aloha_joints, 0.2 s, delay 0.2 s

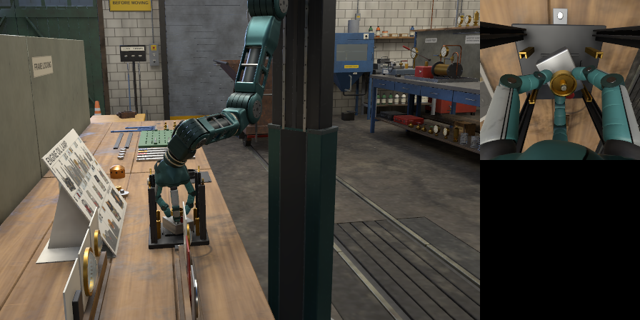R joints -11 20 70 -40 -88 -102, 488 2 68, -10 -4 -99, -37 93 0, 33, tips 0 -22 151, 25 15 152, -19 11 151. Torso joints 826. Base. Camera 1306 969 517, -73 -65 -23, -66 75 -1
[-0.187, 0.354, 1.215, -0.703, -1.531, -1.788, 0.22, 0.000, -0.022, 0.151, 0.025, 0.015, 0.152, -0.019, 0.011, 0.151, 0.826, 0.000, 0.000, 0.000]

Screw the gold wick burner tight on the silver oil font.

[-0.189, 0.349, 1.232, -0.703, -1.534, -1.804, 0.12, 0.000, -0.014, 0.148, 0.012, 0.007, 0.146, -0.008, 0.004, 0.145, 0.826, 0.000, 0.000, 0.000]
